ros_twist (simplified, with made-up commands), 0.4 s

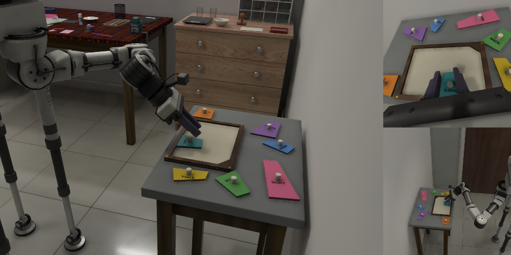R 736 47 815, 68 21 -70, 30 -95 0, 28. Base. Camera 987 -734 1262, -28 83 -48, 94 34 3

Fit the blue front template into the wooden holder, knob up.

twist: {linear: {x: 0.182, y: 0.052, z: 0.002}, angular: {x: 0.00, y: 0.01, z: 0.61}}
gripper: {position: 0.028}
cmd_vel: {linear: {x: 0.000, y: 0.000}, angular: {z: 0.000}}
